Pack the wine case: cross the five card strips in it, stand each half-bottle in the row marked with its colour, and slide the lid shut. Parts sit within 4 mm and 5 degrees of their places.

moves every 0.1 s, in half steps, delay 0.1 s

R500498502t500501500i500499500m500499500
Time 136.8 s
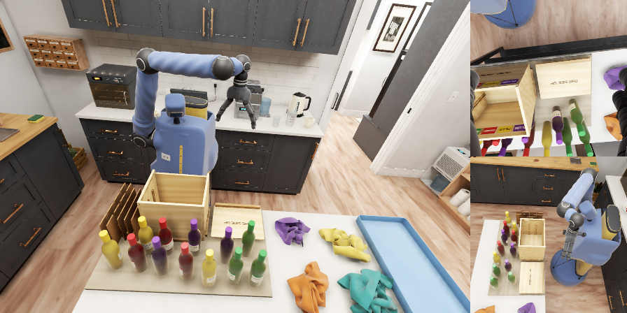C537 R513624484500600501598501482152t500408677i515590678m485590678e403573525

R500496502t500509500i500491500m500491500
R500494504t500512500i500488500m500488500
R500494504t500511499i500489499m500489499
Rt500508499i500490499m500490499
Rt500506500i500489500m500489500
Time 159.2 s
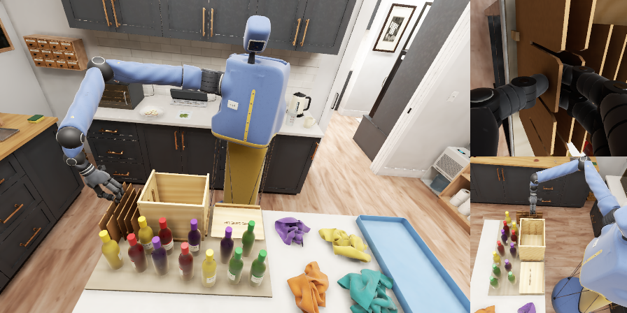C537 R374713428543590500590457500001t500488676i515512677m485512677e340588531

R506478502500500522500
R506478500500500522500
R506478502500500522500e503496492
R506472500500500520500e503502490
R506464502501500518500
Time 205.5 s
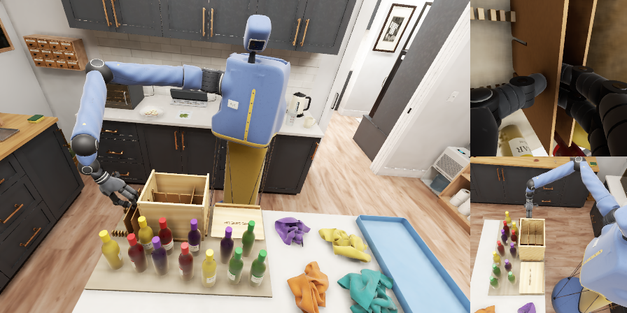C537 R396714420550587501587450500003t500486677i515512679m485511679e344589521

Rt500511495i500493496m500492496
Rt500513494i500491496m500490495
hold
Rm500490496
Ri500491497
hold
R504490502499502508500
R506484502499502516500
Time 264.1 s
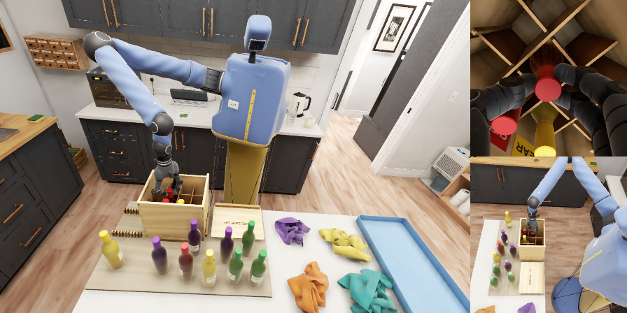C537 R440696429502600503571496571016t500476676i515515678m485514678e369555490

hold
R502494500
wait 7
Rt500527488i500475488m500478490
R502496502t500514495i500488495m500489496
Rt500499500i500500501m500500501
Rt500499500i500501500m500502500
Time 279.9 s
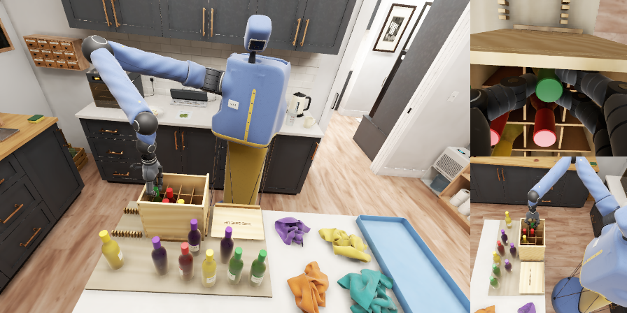C537 R423696429500600503499497600016t500477676i515516678m485515678e360560500

R504494502
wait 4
Rt500527488m500478490
R502496500t500513495i500488495m500489496
Rt500499500i500500501m500500501
Rt500498500i500502500m500502500
Rt500498500i500503500m500503500
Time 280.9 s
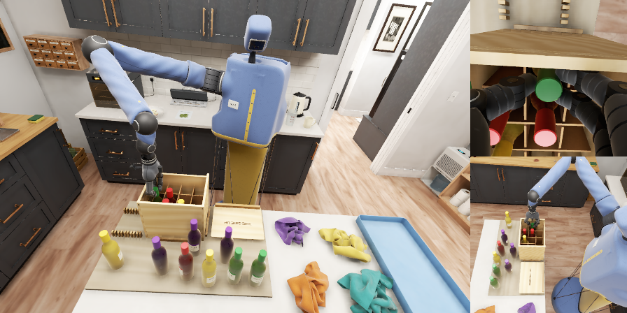C537 R423696429500600503499497600019t500475676i515517678m485516678e360560500

Rt500497499i500504499m500504499
Rt500497500
R504498502t500499500m500502500
Rt500502500m500501500
R504482502t500503500m500501500
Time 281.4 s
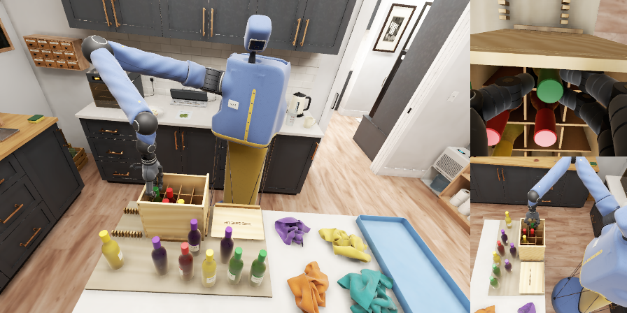C537 R423696429500600503499497600026t500472676i515522678m485521678e360560500

R504460502
R504436502t500499500i500505500m500506500
R504418502498500500500t500497500m500505500e498462530
R510420497498496500500t500497500m500504500e502460524
R517440489498490500500t500498501e510470507
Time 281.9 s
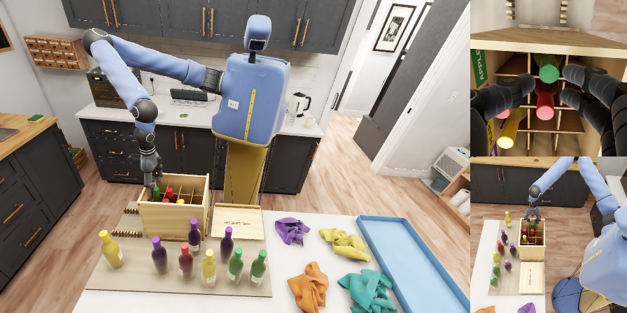C537 R424681429501600501499499600031t500473676i515526678m485526678e360554505

R530466478500480500500
R540486469500472500500
R549498462500468500500
R553502464500466500500
R553502464500464500500e538494451
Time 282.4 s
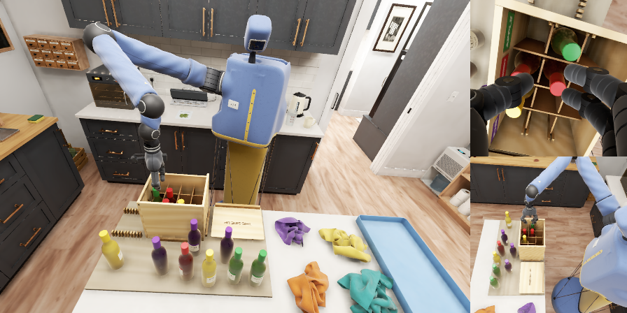C537 R433676421501600501476499597033t500471677i515527678m485527678e366548499

R553502466498464500500e538496453
R553502464498464500500e538498455
R551502464498466500500e540500455
R551504464500464500500e540500455
R551504462500464500500e542500455
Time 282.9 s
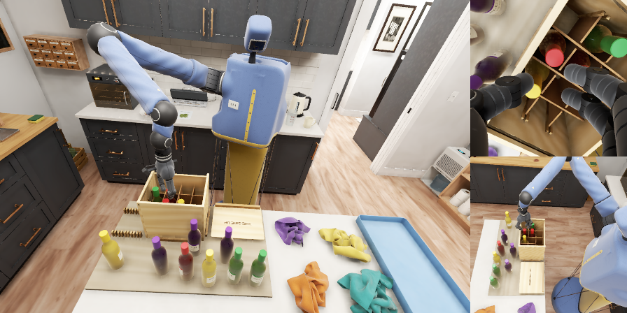C537 R446677411500600501445499584033t500471677i515527678m485527678e378546485

R553504462498464500500e541502457
R553502462498464500500e541502459
R553502464498464500500e543502459
R553502464498466500500e545500461
R553502462498466498500e547502461
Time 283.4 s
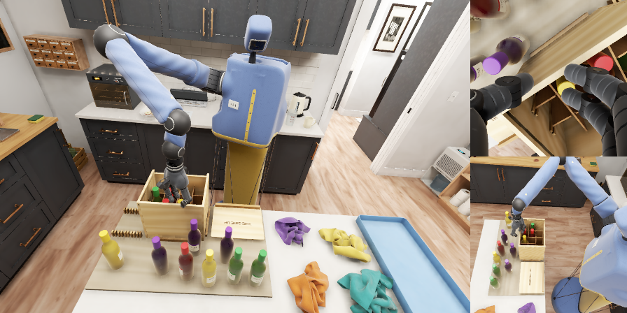C537 R460679400500600501420499560033t500471677i515527678m485527678e390545473

R551502464500466500500
R551504466500466500500
R549504466498466500500
R538502473498472500500
R529500482498482500500
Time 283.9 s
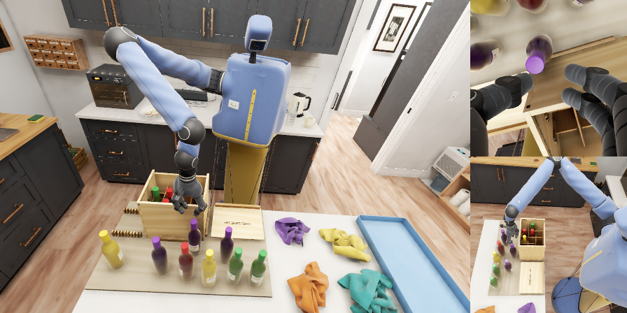C537 R472681390500600501405500532033t500471677i515527678m485527678e404545463

R519500491498490500500
R508498497
hold
hold
R504502502
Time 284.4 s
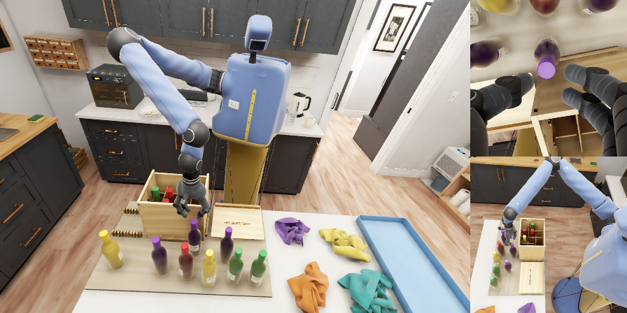C537 R475681387500600501403500526033t500471677i515527678m485527678e408545461

R506520502
R508540505
R506554502
R504558502500498500500t500504500i500497500m500496500
R504552502t500505500i500496500m500495500e505534482
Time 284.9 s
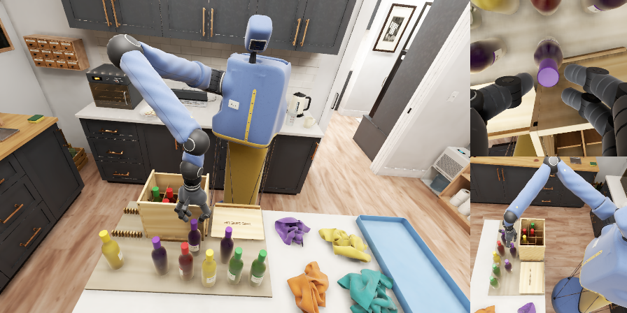C537 R476691388500600501403500526033t500471677i515527678m485527678e408550458

R504538502500500500500t500505500
R504518504t500500499i500496500m500495500
R502504502t500499500i500496501m500495500
R502498502i500496500m500495500
Ri500495500m500495500
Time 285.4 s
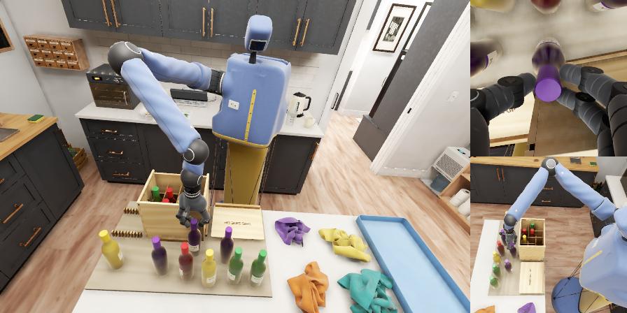C537 R476698388501600501403500525023t500474677i515521678m485519678e409555455

Ri500495500m500495500
Ri500495500m500499500
Rt500507498i500497499m500496499
Rt500519493i500489495m500488495
Rt500528488i500481491m500480491
hold
R502492502500502500500t500526488i500480491m500480491
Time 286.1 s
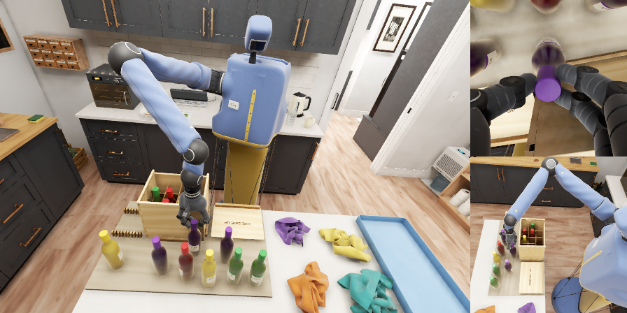C537 R476698388501600501403500525017t500477676i515516678m485515678e409555455

R502470502500508500500
R504442500500516500500t500527488i500479491m500479491
R504414500500524500500t500530486i500477489m500476489
R504396504500530500500
R504386502500534500500
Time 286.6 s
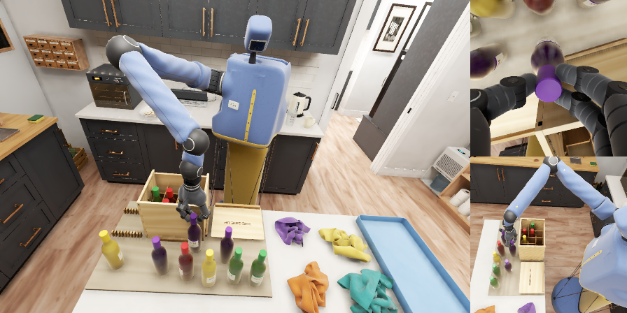C537 R476685388501600501408500539016t500477676i515516678m485515678e408550458

R506392502500534500500e504452522
R504394500502532502500e506452523
R504392500502532502500e506456523
R504394500500534500500e506458523
R504392500500534500500e508456525
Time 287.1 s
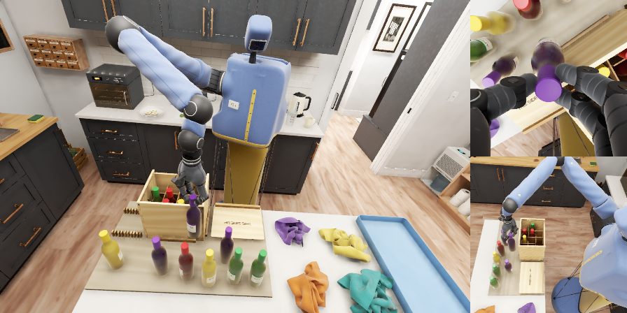C537 R476657388500600500425500566016t500477676i515516678m485515678e407537466

R502396504502532500500e510460521
R504400506502532500500e520446528
R503412514500530500500e524438534
R502424524500528502500e512452533
R497440538502528502500e492472529
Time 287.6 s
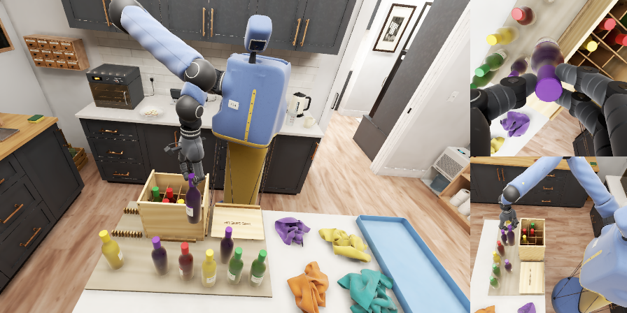C537 R475633390500600500447500585016t500477676i515516678m485515678e410522475

R494454550502530500500e489468537
R491466562502530500500e486462547
R492476576502530500500e472476548
R491486588502530500500e456494545
R489492595502530500500e447504544
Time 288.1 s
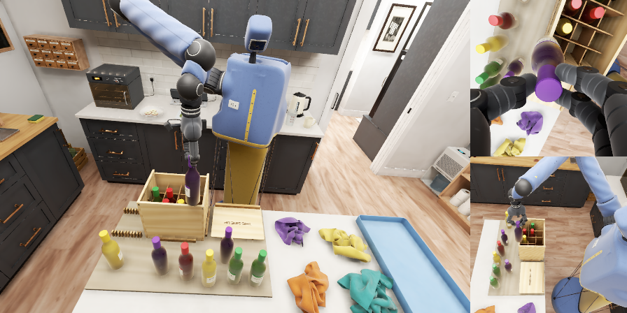C537 R473624406500600501473499596016t500477676i515516678m485515678e405513488

R489496589504528500500e449506540
R492502580504526500500e457508533
R499514560504520500500e468514520
R505524542502514500500e475520506
R508542527502508500500e481526491
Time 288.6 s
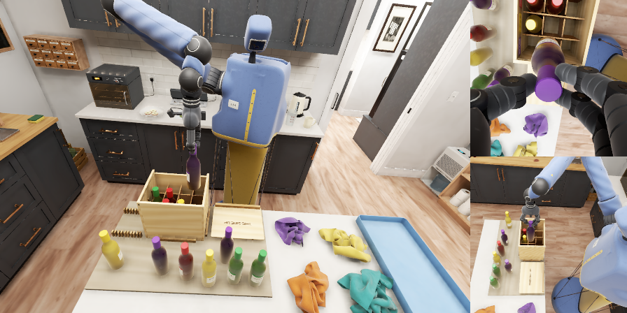C537 R470627426500600502496498600016t500477676i515516678m485515678e393514498

R511554515502504500500e486532477
R513570509e491540465
R516576503e493544461
R514562503e494538467
R512540503e496526480
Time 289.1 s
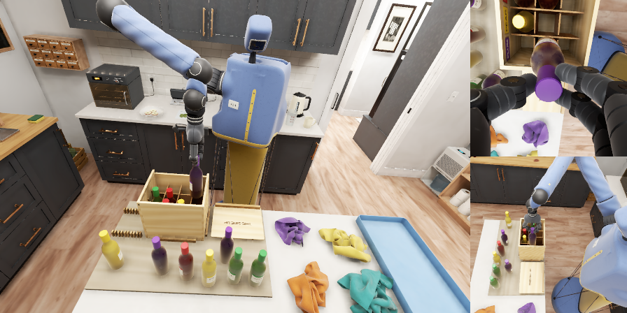C537 R473645429500600504499496600016t500477676i515516678m485515678e390523491

R508516505e495514492
Re494508498
hold
R502494500
hold
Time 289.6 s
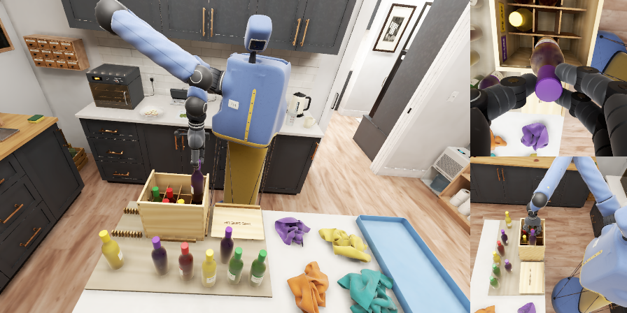C537 R474649430500600503499497600016t500477676i515516678m485515678e390526488

R504498498
R506502498
R506506500
R506506500
R504504500
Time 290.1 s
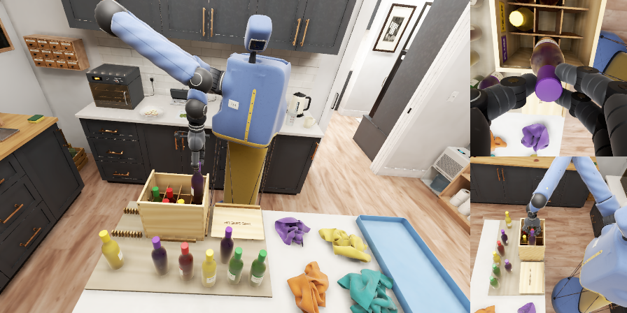C537 R474652429500600503499497600016t500477676i515516678m485515678e390527487

R504504502
R504504502
R504506502
R504504502e498506498
R504500502e498504500
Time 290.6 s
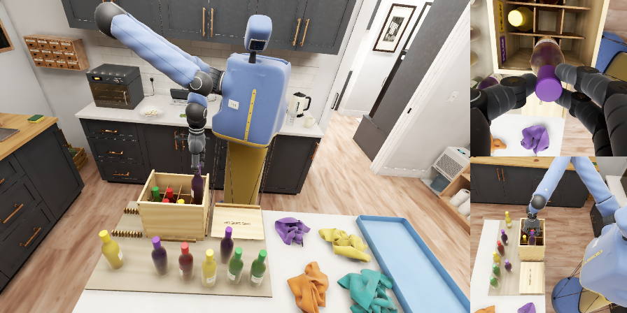C537 R474655429500600503499497600016t500477676i515516678m485515678e390529485

Re496502502
hold
R502494502
hold
hold
R504516500
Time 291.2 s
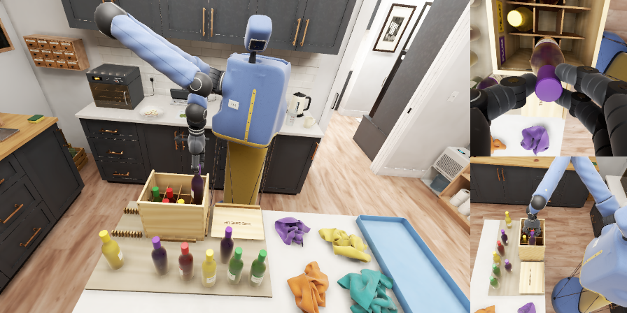C537 R474655429500600503499497600016t500477676i515516678m485515678e390529485

R504540500e497528482
R504560500e496538474
R504570502e494546469
R504576502e494552467
R504578502t500529487i500476489m500476488e496554468
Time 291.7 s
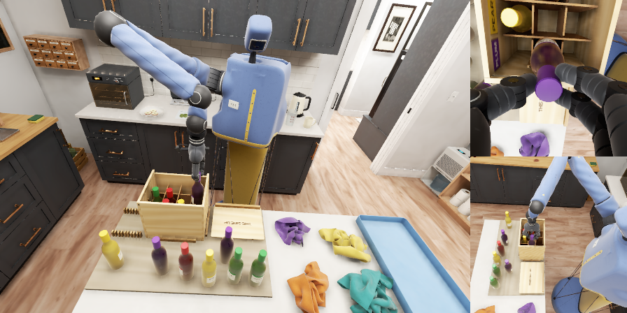C537 R474668429500600503499496600016t500477676i515516678m485515678e390536479

R502576502e496554470
R504574504498502500500e498552472
R504560504e498546478
R502544502e497538484
R504530502e497528490
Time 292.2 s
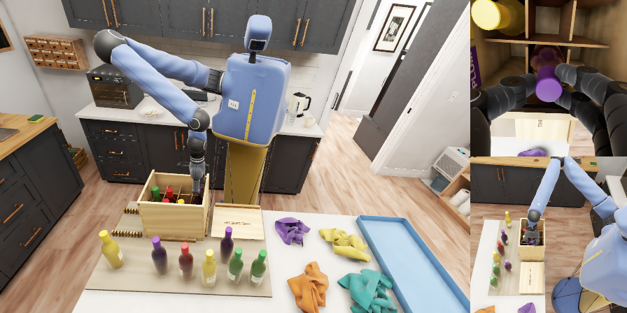C537 R474690429500600503500497600016t500477676i515516678m485515678e390550471

R504522502e499520492
R502508502500500500500e500512496
R502498502e496504502
hold
hold
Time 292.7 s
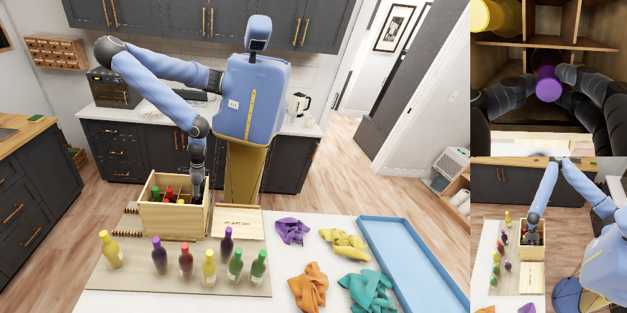C537 R474696429500600503500497600016t500477676i515516678m485515677e390554469

R502494500
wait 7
Rt500527488i500477489m500477489
R502498502t500513495i500489495m500489495
Rt500499500i500500501m500500501
Rt500498500i500501500m500501500
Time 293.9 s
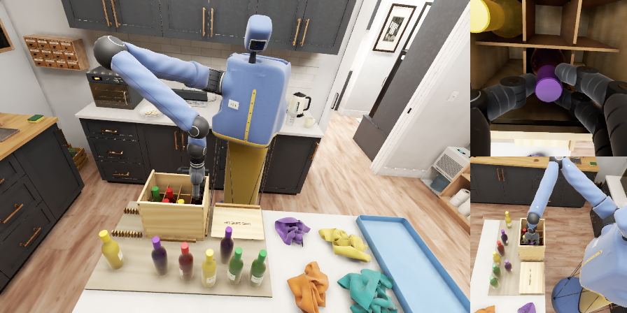C537 R474696429500600503500497600016t500477676i515516678m485515678e390554469

Rt500498500i500502500m500503500
R504498500t500497499i500503499m500504499
Rt500497500i500504500
Rt500499500i500503500m500502500
Rt500502500m500501500
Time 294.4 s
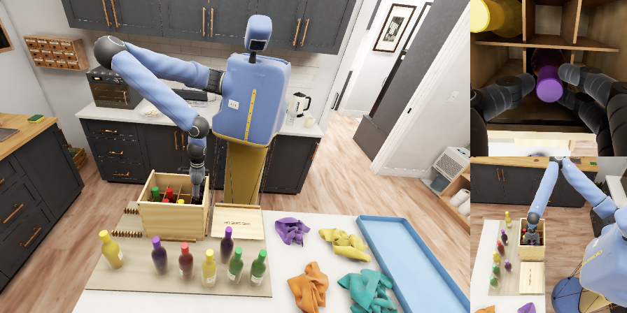C537 R474696429500600503500497600025t500472676i515521678m485520678e390554469

R502482502t500503500m500501500
R504458502
R504432500498500500500t500499500i500504500m500506500
R504412500t500498500i500505500e495446534
R507420490498496502500
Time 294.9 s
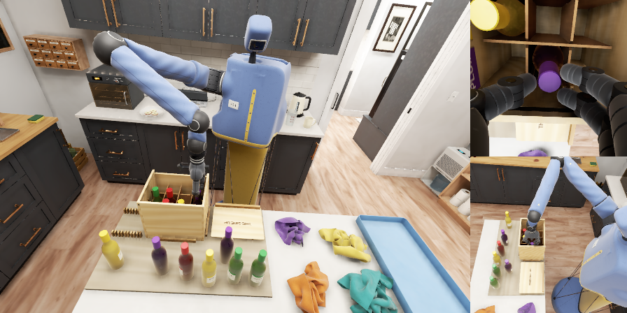C537 R474688429500600502500498600026t500474676i515523678m485522678e390549472

R514442471498492502500t500498501
R522472444498486500500
R526494420500480500500
R529506406500476500500e553508456
R531508402500474500500e558508454
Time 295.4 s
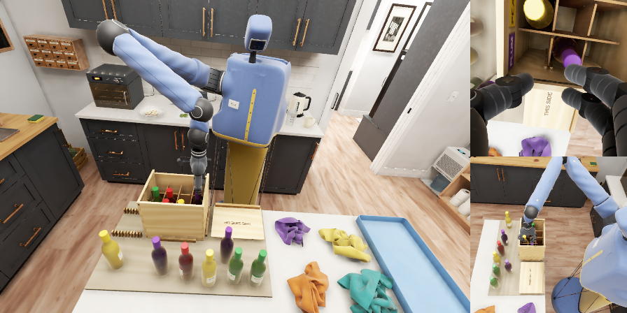C537 R477675418500600501490499599033t500471677i515527678m485527678e396541471

R533504404498474500500e560510454
R531504404498474500500e564512453
R531506402498474500500
R534506400496474500500
R534508400496474500500
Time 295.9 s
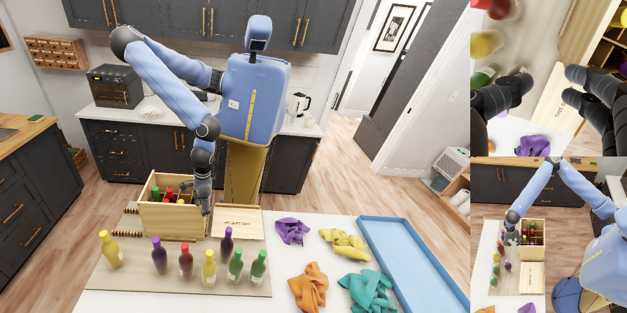C537 R485678390500600502466498594033t500471677i515527678m485527678e413543458

R532508400498474502500
R531506402498476502500
R531506406496476500500
R526504422496480500500e573522467
R518502445498486500500
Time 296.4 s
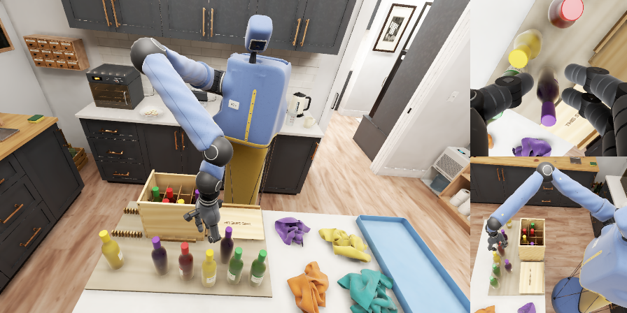C537 R493681363500600502445498583033t500471677i515527678m485527678e434549446

R512498469496492500500
R505498488496496502500
hold
hold
hold
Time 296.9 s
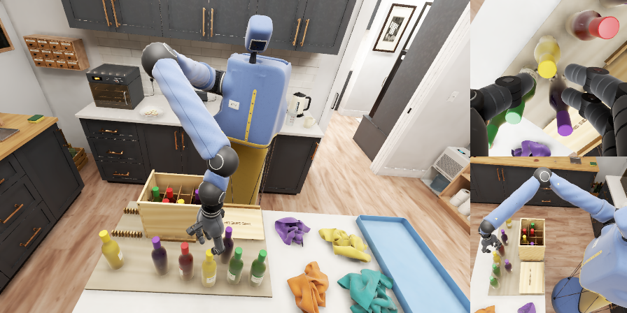C537 R495681355500600501439499579033t500471677i515527678m485527678e442550444

hold
R504500502
R502500502
hold
hold
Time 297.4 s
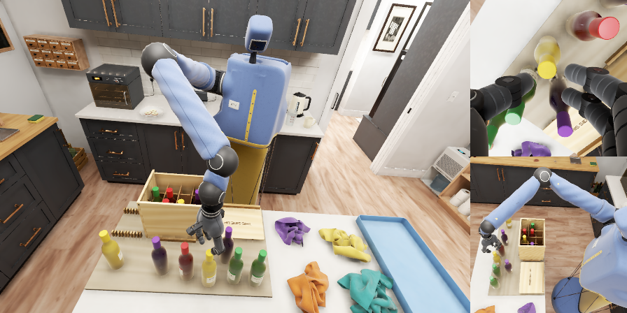C537 R495682355500600501439499579033t500471677i515527678m485527678e442550444

R504498502
hold
R506512500
R506532500
R506550502500500498500
R504558502t500501500i500499500
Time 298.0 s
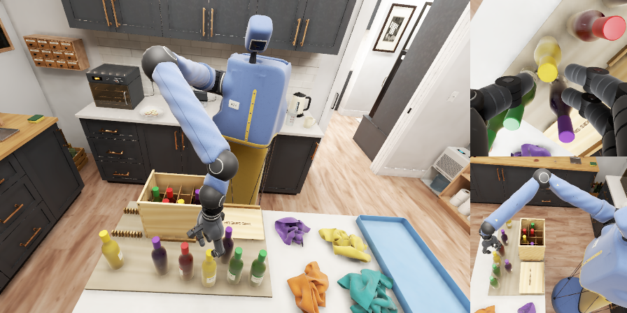C537 R496687355500600501439499579033t500471677i515527678m485527678e442553443

R504554502t500505500i500495500m500496500
R504544502t500505500
R504524502t500505500i500495500m500496500
Rt500501500i500495500m500496500
Ri500495500m500496500
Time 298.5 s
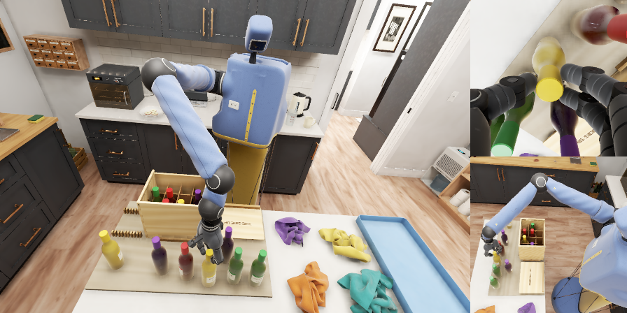C537 R496698355501600501439500579024t500476677i515522678m485523678e442561440

Ri500495500m500496500
Ri500500499m500496501
Rm500496500
Ri500501500m500495500
Rm500498499
Rt500514495i500492497m500491496
